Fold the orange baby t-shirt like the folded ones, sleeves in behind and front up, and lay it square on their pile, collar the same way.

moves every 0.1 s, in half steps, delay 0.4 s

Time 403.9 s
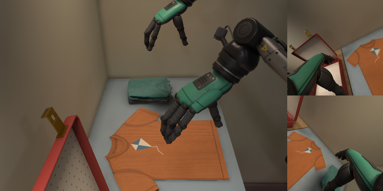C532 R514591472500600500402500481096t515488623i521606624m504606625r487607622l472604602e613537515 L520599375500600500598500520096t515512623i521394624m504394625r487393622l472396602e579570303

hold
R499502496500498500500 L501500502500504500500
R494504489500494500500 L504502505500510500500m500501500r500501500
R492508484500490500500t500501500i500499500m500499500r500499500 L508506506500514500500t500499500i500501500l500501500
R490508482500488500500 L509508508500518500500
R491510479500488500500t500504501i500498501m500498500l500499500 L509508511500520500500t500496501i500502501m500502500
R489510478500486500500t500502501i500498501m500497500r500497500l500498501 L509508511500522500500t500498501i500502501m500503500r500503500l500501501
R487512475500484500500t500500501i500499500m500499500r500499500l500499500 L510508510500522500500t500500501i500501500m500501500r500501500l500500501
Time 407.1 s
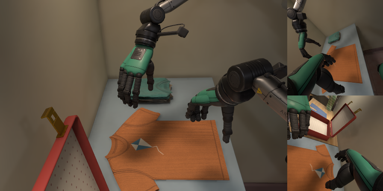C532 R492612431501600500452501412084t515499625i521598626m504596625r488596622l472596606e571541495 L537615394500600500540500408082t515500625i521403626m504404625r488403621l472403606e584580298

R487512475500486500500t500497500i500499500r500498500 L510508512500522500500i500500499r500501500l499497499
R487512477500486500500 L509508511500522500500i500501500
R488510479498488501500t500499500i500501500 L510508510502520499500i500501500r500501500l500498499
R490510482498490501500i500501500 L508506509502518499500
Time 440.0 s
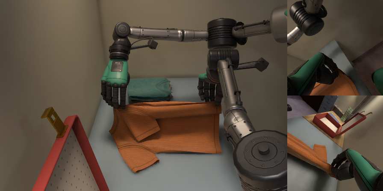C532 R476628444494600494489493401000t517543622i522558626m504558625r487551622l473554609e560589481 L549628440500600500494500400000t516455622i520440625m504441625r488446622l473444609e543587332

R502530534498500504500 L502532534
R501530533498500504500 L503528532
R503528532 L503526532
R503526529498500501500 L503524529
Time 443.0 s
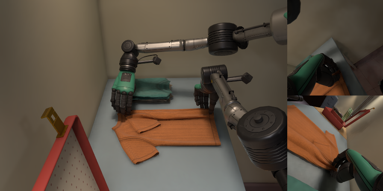C532 R477652470488598487491486401015t514532625i521561625m504561625r487562622l472563609e560592480 L550651466500600500494500400013t515467624i521439625m504439625r488439622l473437609e553594358

Rt500493500i500506500m500506500r500506500l500506500 L499498506t500506500i500494500m500494500r500494500l500494500
R503498503t500498500i500501500m500501500r500501500l500501500 Lt500502500i500498500m500498500r500498500l500498500
Rt500494500i500506500m500506500r500506500l500506500 L501498504t500507500i500493500m500494500r500493500l500493500
R501498504t500499500i500501500m500502500r500501500l501501500 Lt500502500i500498500m500498500r500498500l500498500
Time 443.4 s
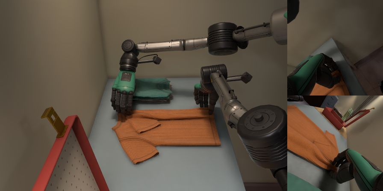C532 R478651471488598487491486401023t515528625i521566625m504566625r487566622l472568609e560592480 L551651467500600500494500400023t515472624i521435625m504434625r488434622l473432609e554594359

R501496502t500494500i500506500m500507500r500506500l501506500 L501498502t500506500i500494500m500494500r500495500l500494500
R502494499t500499500i500501500m500501500r500501500l500501500 L500496500t500502500i500499500m500498500r500499500l500499500
R502488499t500495500i500504500m500504500r500505500l500504500 L500488500t501504500i500497500m500497500r500496500l500497500
R502480499501502502500t500498500i500501500m500501500r500501500l500501500 L500480497r500498499
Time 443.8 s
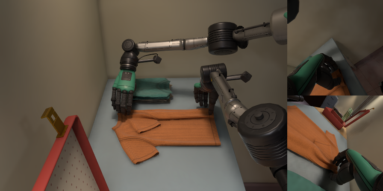C532 R478651472488598487491486401032t515523625i521570625m504570625r487571622l472573610e560592480 L550651468500600500494500400033t515477624i521429625m504429625r488428622l473427609e554594360

R503474497t500497500i500503500m500503500r500503500l500503500 L500476497i500498500m500498500r500498499l500497500
R503474495503500500500 L500474497r500499500
R502476493 L499474496t500501500
R501480492503498497500e502490509 L499478493
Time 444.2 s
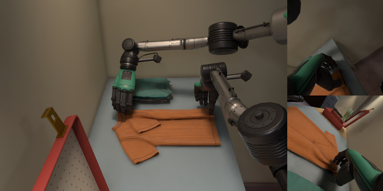C532 R478650472488598487491486401040t515519625i521574625m504575625r487575622l472577610e560592481 L551650468500600500494500400042t515481624i521425625m504425625r488424622l472423609e554594361

R503482485503498497500e502490509 L501482489
R504482476503496497500 L499484483l500501500
R508482465505496496500 L498484473
R508484457505496496500m500499500r500499500 L499486467r500501500
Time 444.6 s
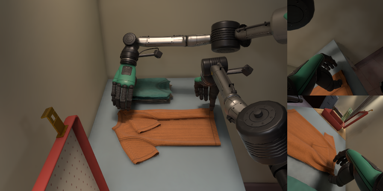C532 R478645471487599489490487401046t515517625i521577625m504577625r487578622l472580610e563592484 L550645467500600500494500400045t515483624i521423625m504423625r488422622l472420610e553592359

R509486448505496496500 L498486460t500499500
R510486440505496496500t500501500i500499500l500499500 L497486456i500501500
R514486432505496496500 L496488449m500501500
R515486428503496497500 L495488444t500499500m500500501l500501500
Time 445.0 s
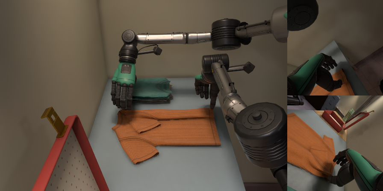C532 R479641466490599491493490401046t515517625i521577625m504578625r487578622l472580610e564591485 L550641464500600501494501400046t515484624i521423625m504423625r488422622l472420610e551591356

R516488422503496497500 L497488440m500501500e483494444
R514490423503496497500 L497490443
R509494448 L498496463
L499498486
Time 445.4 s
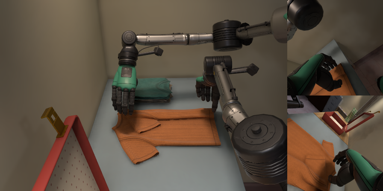C532 R481639454492600495495494400045t515517625i521576625m504577625r487577622l472579610e565592485 L550638454500600501494501400045t515483624i521424625m504423625r488423622l472421610e547591346

L502500499497500500500
hold
L501500502
R500500503 L500500503
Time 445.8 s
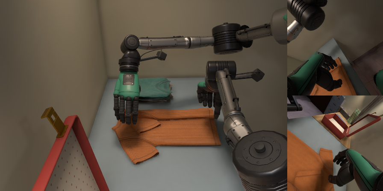C532 R484637440494600497498497400044t515517625i521576625m504577625r487577622l472579610e565594484 L549637443500600501494501400044t515482624i521424625m504424625r488423622l472421609e545591335

R492504522 L497504513
R483508545498502501500 L496508524
R479510553498504501500e493488501 L497512528
R480512551498504501500e492488499 L497512528
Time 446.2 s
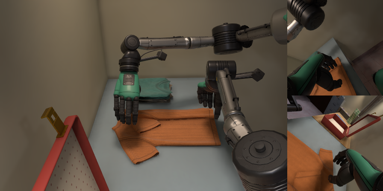C532 R484637440494600497498496400044t515517625i521576625m504577625r487577622l472579610e565594484 L549637443500600500494500400044t515482624i521424625m504424625r488423622l472421609e545591336

R481512547500504503500e492490496 L496512527
R483512542498502504500 L496512524
R485510538498502504500 L498512523
R487512534 L498514520
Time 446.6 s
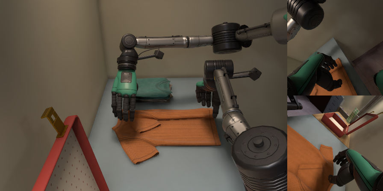C532 R482638447494600496496495400044t515517625i521576625m504577625r487577622l472579610e564593484 L548638447500600500494500400044t515482624i521424625m504424625r488423622l472421609e545591340

R489514530500504503500 L498514517
R492514525 L499514511
R495514519498504501500 L499514508
R496514514 L501514507
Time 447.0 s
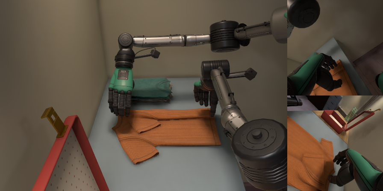C532 R478641456492599494494494400044t515517625i521576625m504577625r487577622l472579610e562591483 L548641452500600500494500400044t515482624i521424625m504424625r488423622l472421609e547592345

R498516507500502503500 L499516506
R498516504 L500518503
R501518504 L500522500
R501518502 L503522500
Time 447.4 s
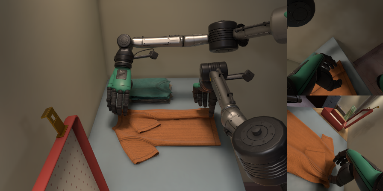C532 R476644462490599494492493401044t515517625i521576625m504577625r487577622l472579610e560591481 L547644455500600500494500400044t515482624i521424625m504424625r488423622l472421609e548593348

R501516502 L501518502
R500514503 L500512503
R501510504 L500508503
R501506504 L500504503
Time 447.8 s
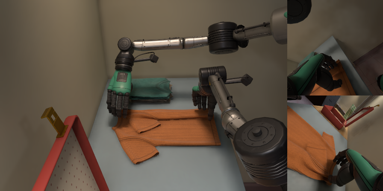C532 R475648463489599494491493401044t515517625i521576625m504577625r487577622l472579610e560592480 L547648456500600500494500400044t515482624i521424625m504424625r488423622l472421609e550594349

R501504507 L501500504
R501504507 L501500507
R501504507 L502500509
R500504510 L500500510
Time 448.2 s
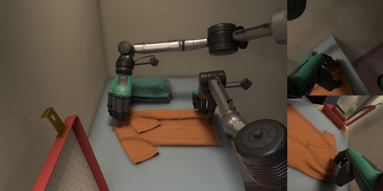C532 R475651464489599494491493401044t515517625i521576625m504577625r487577622l472579610e560592479 L547651457500600500494500400044t515482624i521424625m504424625r488423622l472421609e550596350

R500502510 L500498510
R502500512 L502498509
R500500513 L502500509
R501500514 L500500510
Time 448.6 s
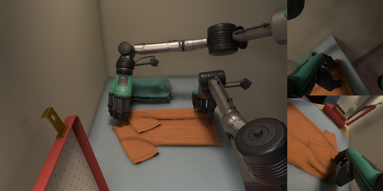C532 R476652465489599494491493401044t515517625i521576625m504577625r487577622l472579610e559592479 L547652458500600500494500400044t515482624i521424625m504424625r488423622l472421609e551596351

R500500513 L502498512
R501500514 L500498510
R500500510 L501500507
R502498506 L501498504
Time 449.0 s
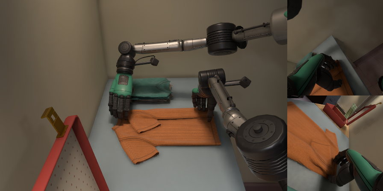C532 R476652468489599494491493401044t515517625i521576625m504577625r487577622l472579610e559591478 L548652460500600500494500400044t515482624i521424625m504424625r488423622l472421609e552596353

R503492503 L500492503
R503484503 L500484500
R501478502 L500478500
R503472500 L502476499
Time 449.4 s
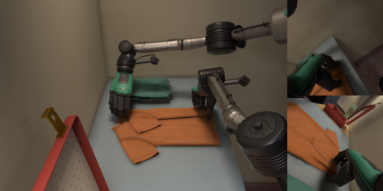C532 R476652471489599494491493401044t515517625i521576625m504577625r487577622l472579610e558590478 L548652462500600500494500400044t515482624i521424625m504424625r488423622l472421609e553595355

R503472500 L502476499
R504476499 L500478497
R505478493500498497500 L499482493e490488490
R506480485502496496500 L501484486
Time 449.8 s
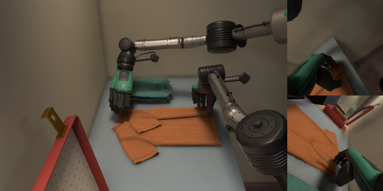C532 R476650471489599494491493401044t515517625i521576625m504577625r487577622l472579610e559590479 L548649462500600500494500400044t515482624i521424625m504424625r488423622l472421609e552594355

R508480475502496496500 L501486476
R512482467503496497500 L500486469
R515482462 L501488460
R516482453502496499500e516502516 L501488455
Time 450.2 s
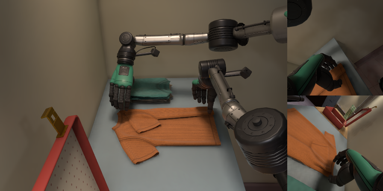C532 R477645471490599494492493401044t515517625i521576625m504577625r487577622l472579610e560590482 L548644462500600500494500400044t515482624i521424625m504424625r488423622l472421609e551592354

R518484446500496497500 L502488446
R518484441500496497500 L500490440
R520486437502498496500 L501492435
R522488438502498496500 L502494439
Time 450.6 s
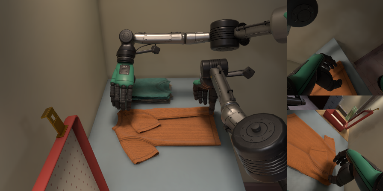C532 R479641464491600496494495400044t515517625i521576625m504577625r487577622l472579610e563591484 L548642456500600500494500400044t515482624i521424625m504424625r488423622l472421609e548592348

R515492459 L501496460
hold
hold
L501500502
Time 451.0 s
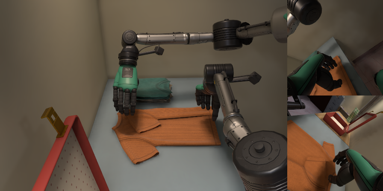C532 R483638452494600497497497400044t515517625i521576625m504577625r487577622l472579610e565592486 L548640443500600500494500400044t515482624i521424625m504424625r488423622l472421609e545592336

hold
R502498496m500499500r500499500 Lt500499500r500501500
R503500485500498500500 L501500494m500501500
R504500471502496499500t500502500l500499500 L500502490503500500500t500499500i500502500m500502500r500502500l500502500
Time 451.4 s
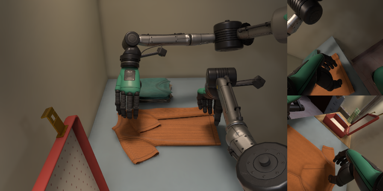C532 R485637447495600497497497400044t515517625i521576625m504577625r487577622l472579610e566592486 L548639438500600500494500400044t515482624i521424625m504424625r488423622l472421609e545593331

R507502458502494499500t500501500i500499500m500499500r500499500 L499506486t500496500i500503500m500501500
R509502454503494500500t500502500i500498500m500498500 L499506483t500498500m500502500r500502500l500501500
R509504451503494500500t500505499i500497500r500499500l500499500 L500506482502500499500t500496500i500502500l500501500e499498480
R509506448502494499500t500502500r500498500 L499508483503500500500t499499500m500502500r500502500
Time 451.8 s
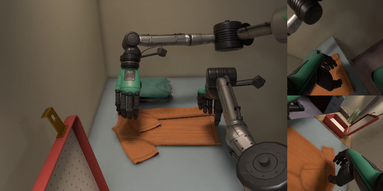C532 R485637446495600497498497400044t515517625i521576625m504576625r487576622l472579610e566593486 L548639438500600500494500400043t515482625i521424625m504424625r488424622l472421609e545593330

R509508448503492497500m500499500l500498500 L498508481503500500500t500497500i500502500m500501500l500502500
R509508448503492497500r500498500 L499510480t500493498i500505499m500502499r500503500l500503500
R510510450503492497500t500501500i500499500m500499500l500498500 L499510480503500500500t500499500i500501500m500501500
R509514451502492499500t500502500i500498500m500498500r500498500 L499512483504500499500t500496499i500502500m500501500r500503500l500503500
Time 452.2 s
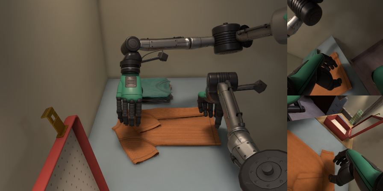C532 R487638437495600498502499400039t515520625i521574625m504574625r487575622l472578610e565594484 L548640435500600502494502400037t516479625i521427625m504426625r488426622l472423609e545593326

R508514457503492500500t501505499i500498500m500499500l500498500e486500483 L500512484t500501501
R507514461504492499500t500502500i500498500m500498500r500498500 L500514487503500500500t500499500i500501500r500503500l500503500
R506514469503490497500t500503500i500498500m500499500l500498500 L501514489503500500500t500492498i500505499m500503500
R504518473503490497500t500507498i500496499m500498499 L500516490504500499500t500499500i500501500m500504500
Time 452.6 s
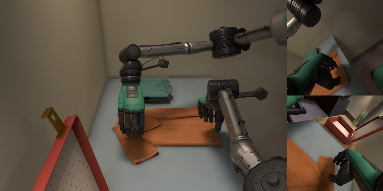C532 R489640426497600500508501400038t515521625i521573625m504573625r487573622l472576610e562596479 L548642431500600503494503400030t515474624i521431625m504428625r488429622l472426609e546594321

R503522482t500499500i500499500m500499500 L498516491t500496499i500502500m500501500
R503524485502496499500t500498500m500499500r500499500l500499500 L499518493t500504501i500499500m500501500l500501500
R501526489499496498500 L501520494t500501500
R502528490499496498500 L501520494503500500500t500497500i500502500m500501500
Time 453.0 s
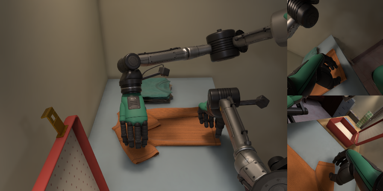C532 R490643418498600503514503401032t515524624i521570625m504571625r487571622l472574610e559596475 L548645428500600506494506400026t515472624i521432625m504429625r488432622l472429609e547596318

R501526494499496498500 L500516497t501491498i499504499m500502499
R502520496 L499514498t501490498i499505499m500502499
R500514497 L500510500t499506502i500498501m500501501
R500512500 L500508500t499509502
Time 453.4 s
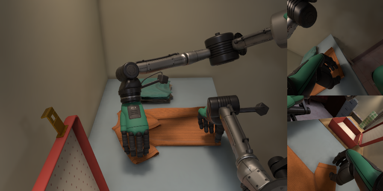C532 R491648414499600504518504402030t515525624i521569625m504570625r487570622l472572610e558598471 L548649427500600507494507400024t515472624i521433625m504432625r488432622l472430609e549598316

R500510500 L501506502
R501508502 L501506502
R500506500 L502504499
L502504499
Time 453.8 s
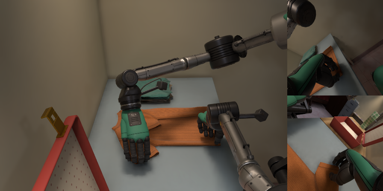C532 R491653413500600503520503402030t515525624i521569625m504570625r487570622l472572610e558599470 L547652426500600509494509401015t516465623i520437624m504433624r488432622l472430610e550599315

R500502500
R500502500502500499500 L500504500
Rt500499500 Lt500502501
Ri500501500
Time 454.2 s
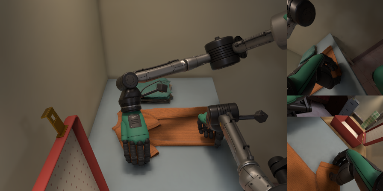C532 R491654414500600503520503402030t515525624i521569625m504570625r487570622l472572610e558600469 L547653426500600509494509401024t515473624i521434626m504433626r488432622l472430610e550600315

Rt500501500i500498500m500498500r500498500l501498500 Lt500499501i500502500m500502500r500503500l500502500
Rt500504500m500499500r500495500l501494500 Lt501496499i500503499m500502499r500508500l500507500
Rt501512498i500494499m500498500r500495500 Lt501491498i500506499m500503499l500508500
Rt502519495i500490498m500496499r500496500l500496500 Lt501490498i500505499m500503499r500505500
Rt501515496m500495499r500497500l500497500 Lt500494499
